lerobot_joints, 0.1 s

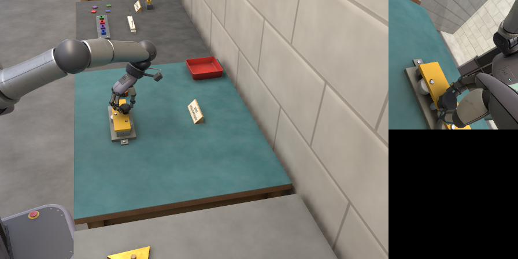R joints 123 27 40 77 143 102 24, 457 -170 66, 0 0 -100, -100 -9 0, 31, tips 13 17 104, 21 60 106, 5 61 106, -8 35 48. Torso joints 692. Base. Camera 137 -1276 830, 37 70 -60, 89 -46 1
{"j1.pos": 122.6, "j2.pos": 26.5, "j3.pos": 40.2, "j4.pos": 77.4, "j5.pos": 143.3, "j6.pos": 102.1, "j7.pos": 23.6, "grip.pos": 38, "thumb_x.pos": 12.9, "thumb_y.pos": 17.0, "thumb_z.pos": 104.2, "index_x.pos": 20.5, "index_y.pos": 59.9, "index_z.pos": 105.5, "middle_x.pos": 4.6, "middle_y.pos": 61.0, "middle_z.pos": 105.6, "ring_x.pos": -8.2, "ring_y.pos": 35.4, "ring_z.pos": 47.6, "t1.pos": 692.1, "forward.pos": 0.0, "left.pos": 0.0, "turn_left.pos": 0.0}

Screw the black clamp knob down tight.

{"j1.pos": 123.5, "j2.pos": 34.2, "j3.pos": 38.9, "j4.pos": 78.1, "j5.pos": 154.7, "j6.pos": 92.5, "j7.pos": 50.3, "grip.pos": 20, "thumb_x.pos": 13.9, "thumb_y.pos": 38.0, "thumb_z.pos": 99.2, "index_x.pos": 18.3, "index_y.pos": 48.5, "index_z.pos": 103.0, "middle_x.pos": 4.4, "middle_y.pos": 49.6, "middle_z.pos": 102.0, "ring_x.pos": -8.2, "ring_y.pos": 36.1, "ring_z.pos": 46.9, "t1.pos": 691.9, "forward.pos": -0.1, "left.pos": 0.0, "turn_left.pos": 0.0}
